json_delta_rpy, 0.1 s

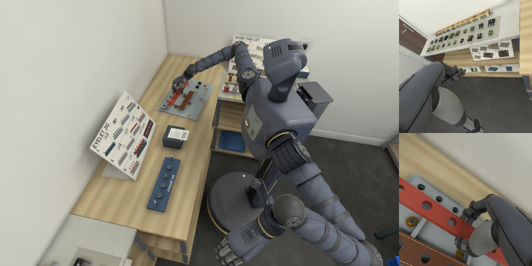R 399 -619 81, 0 0 -100, 87 -50 0, 28, tips 15 26 124, 23 69 125, 6 69 125, -10 42 56, -22 41 51. L 328 442 316, 0 0 -100, -97 -26 0, 96, tips 15 12 123, 21 -106 124, 4 -106 125, -13 -107 122, -28 -104 102. Base. Camera 475 560 990, -13 -64 -76, -98 17 2

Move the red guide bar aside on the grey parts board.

{"right": {"position": {"x": 12.8, "y": 5.0, "z": 12.8}, "grip": 0.14}}
